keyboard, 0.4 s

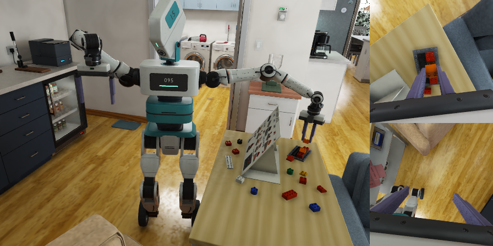R -384 419 1145, 0 100 0, -100 0 3, 128. L 737 715 1390, 0 100 0, 77 0 -63, 31. Base. Camera 812, 1 41 91, 100 -3 0

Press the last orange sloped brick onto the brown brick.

R> a1 w1 L> s2 x31 B 0 0 -0.2
